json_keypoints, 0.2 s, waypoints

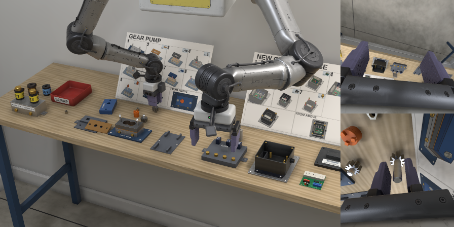R -166 -219 56, 0 0 -100, -98 18 0, 28. L 585 258 414, 0 0 -100, 0 -100 0, 94. Base. Camera 1737 584 1206, -80 -31 -51, -34 94 -4
{"right": {"points": [-166.3, -218.6, 175.7, -142.8, -222.9, 55.7, -189.8, -214.3, 55.7]}, "left": {"points": [584.9, 257.8, 534.0, 584.9, 200.8, 414.0, 584.9, 314.8, 414.0]}, "base": [0.0, 0.0, 0.000]}

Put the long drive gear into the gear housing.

{"right": {"points": [-166.3, -218.7, 166.3, -142.8, -223.0, 46.3, -189.8, -214.4, 46.3]}, "left": {"points": [584.9, 257.8, 534.1, 584.9, 200.8, 414.1, 584.9, 314.8, 414.1]}, "base": [-0.1, -0.1, 0.000]}
